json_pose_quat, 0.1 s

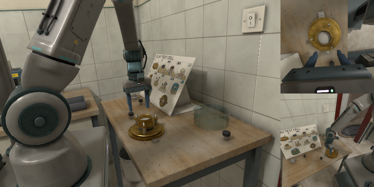R 313 328 96, 0 0 -100, -99 -16 0, 66. Base. Camera 225 -374 372, 13 95 -30, 98 -17 -9
{"arm": {"position": [0.313, 0.328, 0.096], "rotation": [0.003, 0.760, -0.650, 0.001], "gripper": 0.066}, "base": [0.000, 0.000, 0.000]}

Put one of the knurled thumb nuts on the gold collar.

{"arm": {"position": [0.299, 0.370, 0.089], "rotation": [0.003, 0.898, -0.439, 0.001]}}
